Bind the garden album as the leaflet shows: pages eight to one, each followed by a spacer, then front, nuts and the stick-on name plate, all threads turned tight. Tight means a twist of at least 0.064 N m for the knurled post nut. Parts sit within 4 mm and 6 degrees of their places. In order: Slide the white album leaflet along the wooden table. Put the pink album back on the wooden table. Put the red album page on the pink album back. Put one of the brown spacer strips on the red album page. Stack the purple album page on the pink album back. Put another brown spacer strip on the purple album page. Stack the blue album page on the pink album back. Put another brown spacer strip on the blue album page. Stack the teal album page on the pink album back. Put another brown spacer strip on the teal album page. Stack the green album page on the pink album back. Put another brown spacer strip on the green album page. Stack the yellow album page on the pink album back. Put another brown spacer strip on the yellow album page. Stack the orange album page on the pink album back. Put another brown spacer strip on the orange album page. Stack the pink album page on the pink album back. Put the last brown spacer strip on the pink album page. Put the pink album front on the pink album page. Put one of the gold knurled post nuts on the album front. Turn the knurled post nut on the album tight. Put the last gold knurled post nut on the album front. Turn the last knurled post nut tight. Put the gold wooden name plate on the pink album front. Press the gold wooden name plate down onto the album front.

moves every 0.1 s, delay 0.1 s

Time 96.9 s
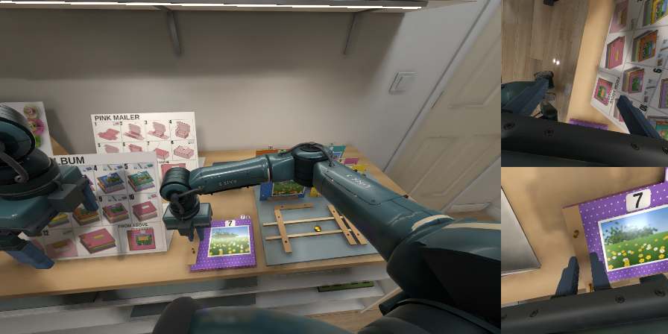C538 R459617316500600501600500507019e534556325 L412576295482598499494499600108e378505236

R500506500
R500506500500499500500
R500505500
R500505500
R500506500
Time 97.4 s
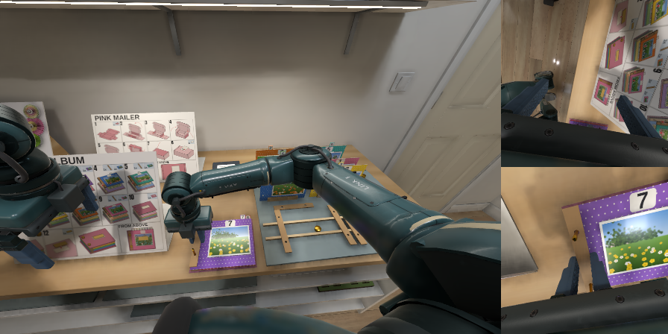C538 R459620316500600501600500508019e534558325 L412576295482598499494499600108e378505236

R500506500
R501505500
R501505500
hold
hold
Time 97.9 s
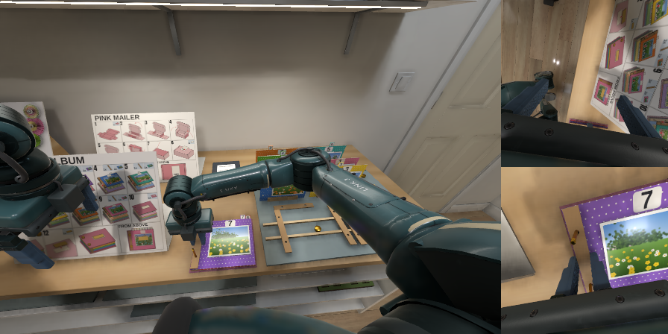C538 R460623316500600500600500508019e534559325 L412576295482598499494499600108e378505236

hold
R499500500500500499510
R499500500500500499507
R500500500500500500500
hold
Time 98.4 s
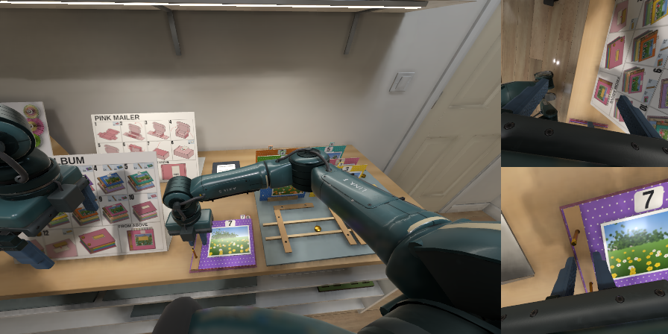C538 R460623316501600500600499508026e533559325 L412576295482598499494499600108e378505236

R500494500
R500482500
R503468502500502500500
R509458506500506500500
R518456512500512500500
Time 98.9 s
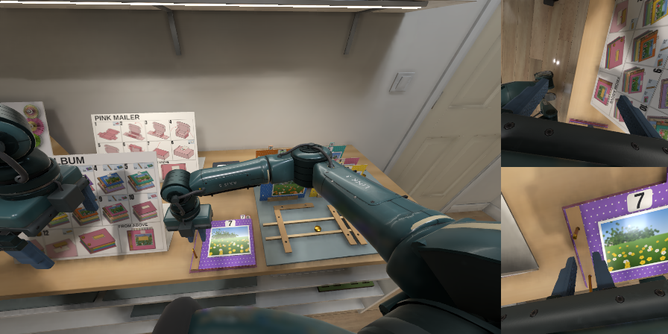C538 R460616316500600501600500507026e534556326 L412576295482598499494499600108e378505236

R530462519500519500500
R539469524500525500500
R542472526500527500500
R542473526499527500500
R542475526499526499500
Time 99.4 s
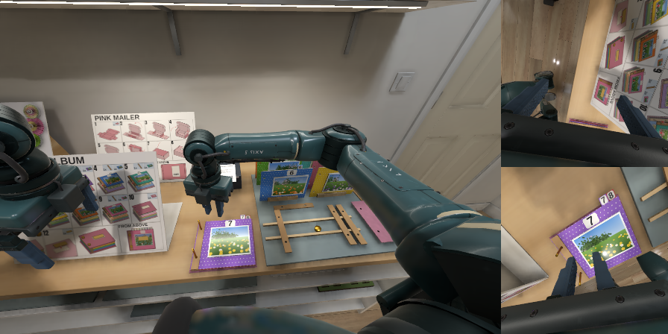C538 R478596327500600501595500467026e555545329 L412576295482598499494499600108e378505236

R544478527500527499500
R545481528500527499500
R546483528500527500500
R546485528500527500500
R546487529500527499500
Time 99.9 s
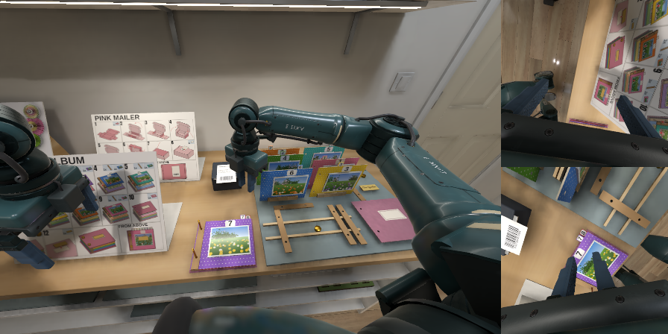C538 R501585341500600500568500427026e576541325 L412576295482598499494499600108e378505236

R547488529500527499500
R546490529500527500500
R546492528501526500500
R541494525500523499500
R533495520500518499500
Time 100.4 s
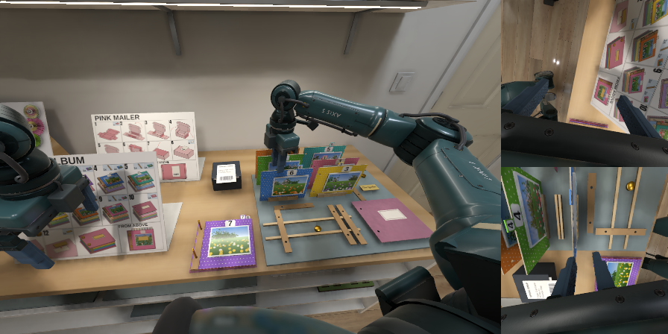C538 R525580356500600500526500403026e590540319 L412576295482598499494499600108e378505236

R521497513500512500500
R510499506501506500500
hold
hold
R500513500
